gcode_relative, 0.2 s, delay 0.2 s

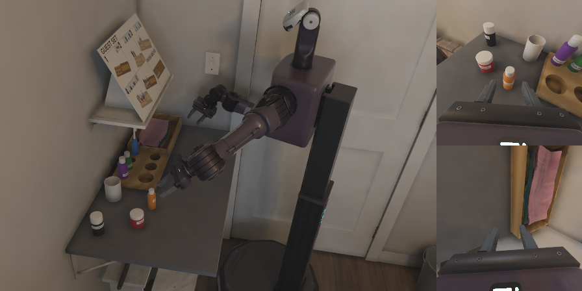R 557 -148 118, 55 4 -83, 78 34 53, 45. L 429 348 90, 59 52 -62, 66 -75 0, 55. Base. Camera -232 1370 1160, 32 -75 -57, -90 -44 7

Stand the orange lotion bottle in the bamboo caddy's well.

T2 G91 G1 X6.4 Y6.5 Z-7.2 A0.1 B-0.4 C0.6 S55.3
